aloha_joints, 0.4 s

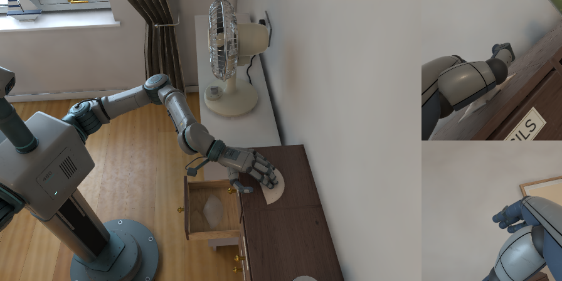R joints 150 94 108 125 -58 -59 95, 289 -208 1550, 50 86 -15, 70 -30 64, 93, tips 15 -10 122, 21 103 119, 4 105 123, -13 105 119, -28 101 98. L joints 106 49 92 90 -124 -59 76, 737 193 1259, 65 1 -76, -76 -1 -65, 2, tips 69 -81 72, 21 -94 122, 4 -101 123, -12 -91 119, -29 -93 103. Torso joints 837. Camera 835 -261 2050, -29 54 -79, 89 45 -2
[1.849, 0.852, 1.607, 1.575, -2.167, -1.031, 1.322, 0.02, 0.069, -0.081, 0.072, 0.021, -0.094, 0.122, 0.004, -0.101, 0.123, -0.012, -0.091, 0.119, -0.029, -0.093, 0.103, 2.626, 1.638, 1.893, 2.186, -1.005, -1.036, 1.650, 1.00, 0.015, -0.010, 0.122, 0.021, 0.103, 0.119, 0.004, 0.105, 0.123, -0.013, 0.105, 0.119, -0.028, 0.101, 0.098, 0.837]

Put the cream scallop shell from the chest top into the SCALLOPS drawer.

[1.875, 0.806, 1.598, 1.625, -2.130, -1.255, 1.493, 0.00, 0.069, -0.081, 0.072, 0.021, -0.086, 0.123, 0.004, -0.101, 0.123, -0.013, -0.085, 0.121, -0.028, -0.093, 0.103, 2.625, 1.636, 1.891, 2.184, -1.007, -1.034, 1.649, 1.00, 0.015, -0.010, 0.122, 0.021, 0.103, 0.119, 0.004, 0.105, 0.123, -0.013, 0.105, 0.119, -0.028, 0.101, 0.098, 0.837]
